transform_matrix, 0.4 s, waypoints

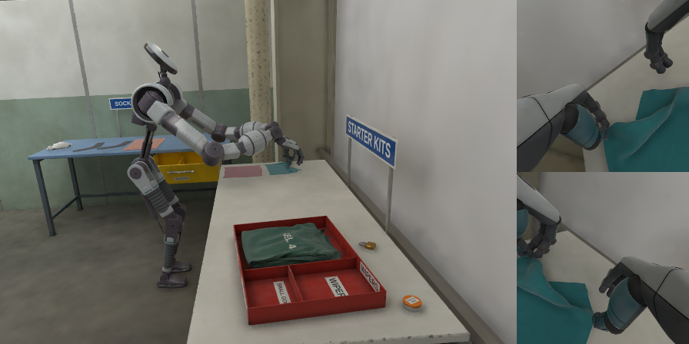R 904 -74 871, 7 1 -100, 99 11 7, 44, tips 21 25 153, 30 90 155, 6 90 154. L 907 132 852, 5 -1 -100, -99 9 -5, 0, tips 23 -53 151, 30 -70 154, 6 -65 151. Base. Camera 641 -2422 1539, 1 96 -29, 100 -2 -4
right matrix: -0.112 0.991 0.070 0.904 0.994 0.112 0.009 -0.074 0.001 0.071 -0.997 0.871; gripper: 0.044; thumb: 0.021 0.025 0.153; index: 0.030 0.090 0.155; middle: 0.006 0.090 0.154
left matrix: -0.092 -0.995 0.048 0.907 -0.996 0.092 -0.011 0.132 0.007 -0.049 -0.999 0.852; gripper: 0.000; thumb: 0.023 -0.053 0.151; index: 0.030 -0.070 0.154; middle: 0.006 -0.065 0.151
base: 0.000 0.000 0.000

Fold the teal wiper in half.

right matrix: -0.112 0.993 0.020 0.928 0.994 0.112 0.003 -0.074 0.001 0.021 -1.000 0.873; gripper: 0.045; middle: 0.006 0.091 0.155
left matrix: -0.092 -0.996 0.013 0.921 -0.996 0.092 -0.009 0.132 0.008 -0.014 -1.000 0.832; thumb: 0.025 -0.071 0.143; index: 0.029 -0.052 0.147; middle: 0.006 -0.062 0.150
base: 0.001 0.000 0.000
